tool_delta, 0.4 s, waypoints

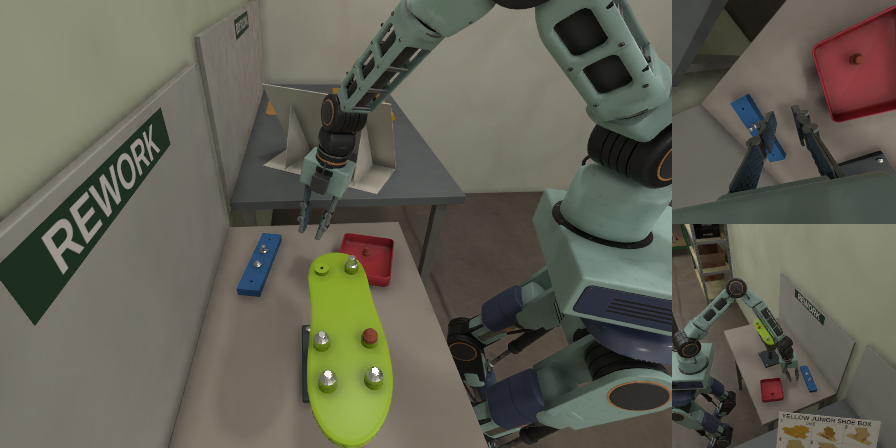R -44 479 654, -23 97 7, 92 24 -31, 30. Base. Camera 576, 1 58 81, 100 -2 0

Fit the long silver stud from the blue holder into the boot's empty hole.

R463401532476501500500 B500500500
